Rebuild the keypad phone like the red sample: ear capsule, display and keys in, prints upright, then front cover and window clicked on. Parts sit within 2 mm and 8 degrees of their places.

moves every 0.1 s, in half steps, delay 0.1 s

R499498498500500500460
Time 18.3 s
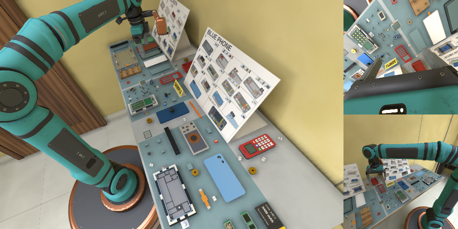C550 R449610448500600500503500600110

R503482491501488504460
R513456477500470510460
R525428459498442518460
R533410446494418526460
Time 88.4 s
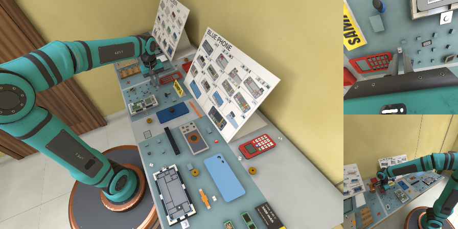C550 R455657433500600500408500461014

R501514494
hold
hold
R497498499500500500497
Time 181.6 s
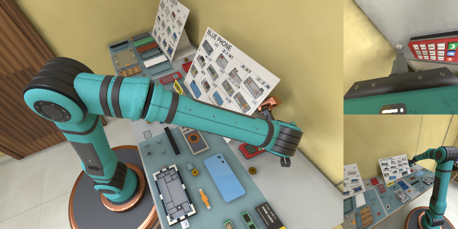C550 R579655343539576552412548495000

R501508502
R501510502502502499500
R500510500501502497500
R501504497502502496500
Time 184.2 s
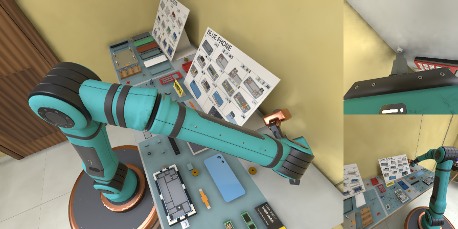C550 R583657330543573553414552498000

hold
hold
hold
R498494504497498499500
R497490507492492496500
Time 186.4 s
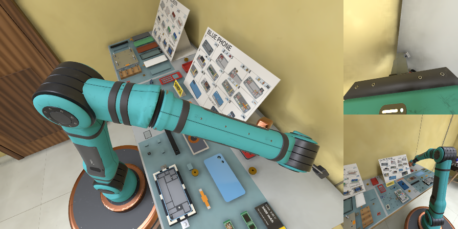C550 R586658327542580543446560441000

R472498473495500506500
R471500471493502507500
R472500473493502505500
R472500473493500505500
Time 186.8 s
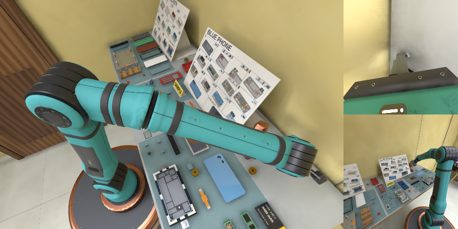C550 R581658322540583539443556439000

R475498474496500505500
R477498477
R483498482
R489498491498500501500
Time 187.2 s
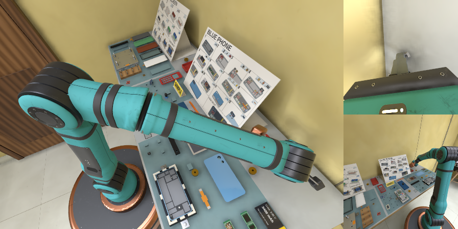C550 R577658318538584538442554439000

hold
hold
hold
R499492503498500501500
R499484503493498505500
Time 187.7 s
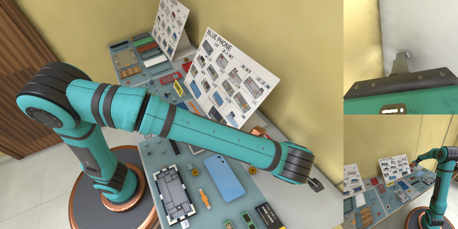C550 R576658317537585538442553438000

R491478501481486515500
R479478497470474528515
R472484495457464537500
R468488493448462541500
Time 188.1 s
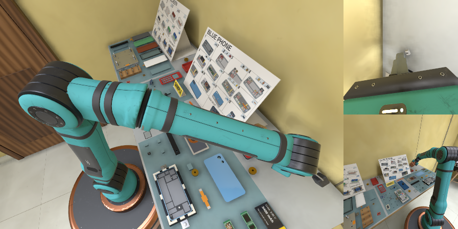C550 R575656317528590532443543430001

R472492495447464536500
R477496494453470527500
R485498496471482518500
R492496498484492508500
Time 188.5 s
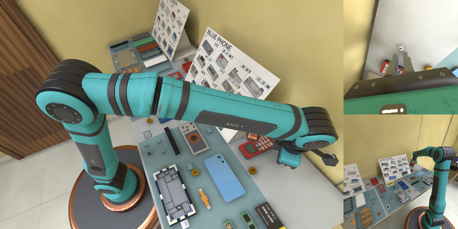C550 R570655316503600504457505410015

R494496499495498503500
R497498499
hold
hold
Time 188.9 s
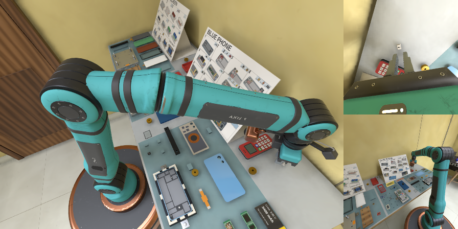C550 R570655316500600500458500409015

R498498501
hold
R498498504
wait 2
R497498499
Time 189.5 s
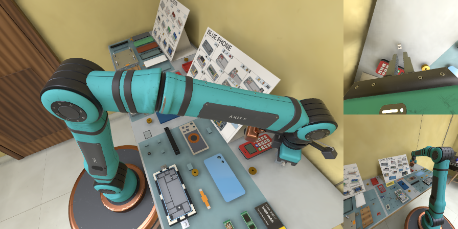C550 R570655316500600500458500409015

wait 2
R514508493500502500500
R529516485500504500500
R529524485
R515522490
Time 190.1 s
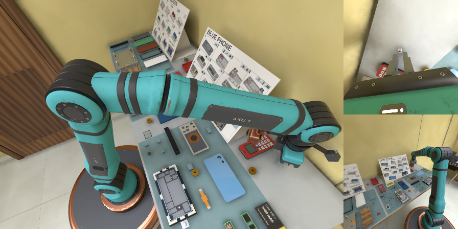C550 R573657315500600500457500410015

hold
R497504499
hold
R498498501500500500497
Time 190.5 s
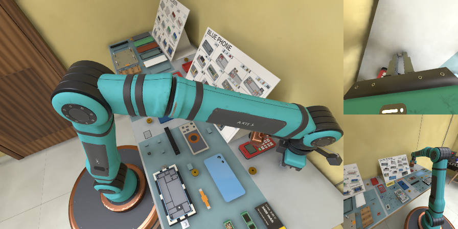C550 R574659314500600500457500410015

hold
R498496501500500500497
R498498501500500500497
hold
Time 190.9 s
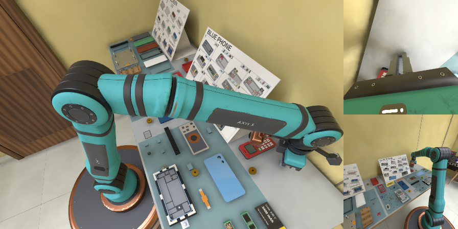C550 R574659314500600500457500410008

R498498501500500500497
hold
hold
hold
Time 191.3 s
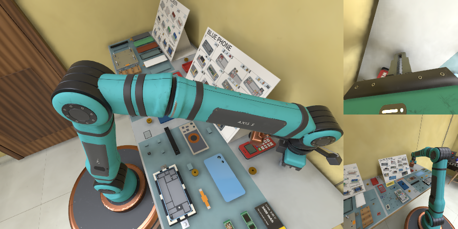C550 R574659314500600500457500410008

hold
R499464498
R493432497
R467402486499504498500
R430402480500506500500
